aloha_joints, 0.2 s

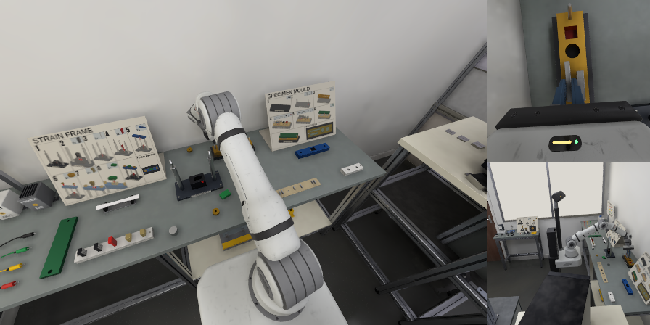R joints -7 59 68 -30 61 -66, 735 -20 60, -1 -44 -90, -100 2 0, 10. Torso joints 554. Base. Camera -2 124 734, 63 -22 -75, -33 -94 0
[-0.116, 1.022, 1.188, -0.527, 1.062, -1.145, 0.09, 0.554, 0.000, 0.000, 0.000]

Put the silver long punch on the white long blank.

[-0.116, 1.027, 1.186, -0.528, 1.060, -1.143, 0.00, 0.554, 0.000, 0.000, 0.000]
